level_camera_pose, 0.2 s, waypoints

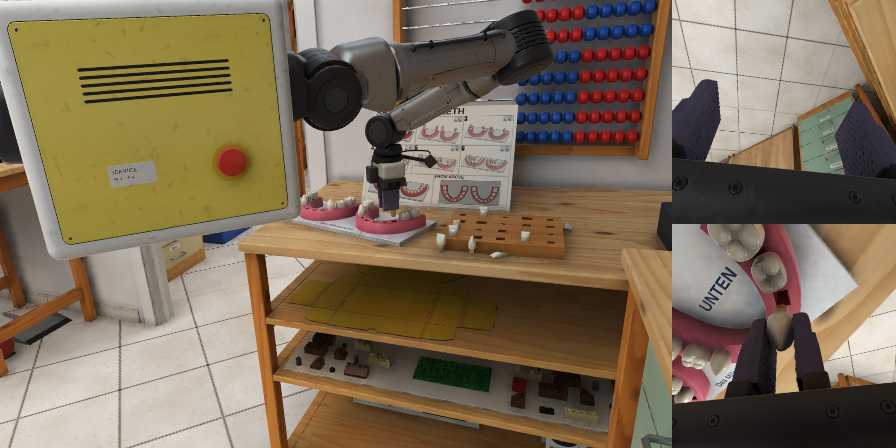R 104 330 1094, 1 100 0, 23 0 -97, 17. L -403 55 1046, 0 100 0, 93 0 36, 94. Base. Camera 1196, -2 32 95, 100 6 0
R526583523501600500523500403017 L399514512500600500593500536094 B500500500

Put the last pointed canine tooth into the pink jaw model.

R526586523501600500524500403010
